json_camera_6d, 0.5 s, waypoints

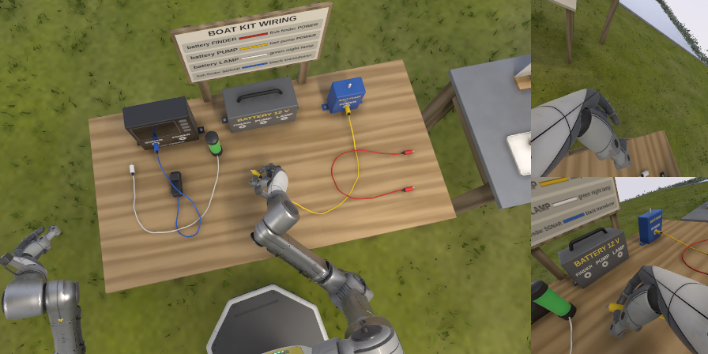R -27 -8 1230, -65 -13 75, 61 -68 40, 1, tips 18 38 121, 19 61 123, 7 49 67, -11 47 60. L -573 134 1019, 22 -68 70, 86 -20 -47, 16, tips 16 -28 122, 18 -73 124, 7 -47 80, -11 -43 72. Base. Camera 1257, 0 -26 -97
{"right": {"position": [-0.027, -0.008, 1.230], "rotation": [-0.459, -0.720, -0.521, 0.611, -0.682, 0.403], "gripper": 0.001, "thumb": [0.018, 0.038, 0.121], "index": [0.019, 0.061, 0.123], "middle": [0.007, 0.049, 0.067], "ring": [-0.011, 0.047, 0.060]}, "left": {"position": [-0.573, 0.134, 1.019], "rotation": [-0.454, -0.707, -0.541, 0.862, -0.196, -0.467], "gripper": 0.016, "thumb": [0.016, -0.028, 0.122], "index": [0.018, -0.073, 0.124], "middle": [0.007, -0.047, 0.080], "ring": [-0.011, -0.043, 0.072]}, "base": [0.000, 0.000, 0.000]}

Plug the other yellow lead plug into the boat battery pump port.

{"right": {"position": [-0.010, -0.063, 1.248], "rotation": [-0.168, -0.891, -0.421, 0.802, -0.372, 0.468], "gripper": 0.001, "thumb": [0.021, 0.067, 0.107], "index": [0.025, 0.035, 0.105], "middle": [0.007, 0.049, 0.068], "ring": [-0.011, 0.047, 0.060]}, "left": {"position": [-0.573, 0.134, 1.020], "rotation": [-0.454, -0.708, -0.541, 0.862, -0.196, -0.467], "gripper": 0.016, "thumb": [0.016, -0.029, 0.122], "index": [0.017, -0.073, 0.124], "middle": [0.006, -0.047, 0.080], "ring": [-0.011, -0.043, 0.071]}, "base": [0.000, 0.000, 0.001]}
